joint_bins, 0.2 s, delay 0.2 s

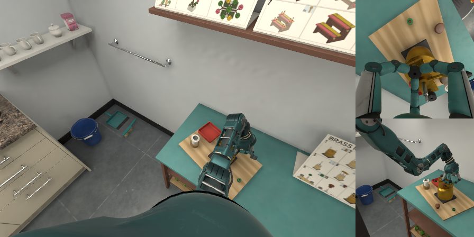R joints 8 33 67 -39 -91 -104, 556 -133 172, 0 0 -100, -4 100 0, 24, tips 0 -20 135, 18 10 136, -18 10 135. Torso joints 829. Base. Camera 100 27 918, 58 22 -78, 35 -93 0

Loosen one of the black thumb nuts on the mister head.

127 144 99 123 101 181 51 128 127 128 129 129 128 128 128 128 128 128 128 128
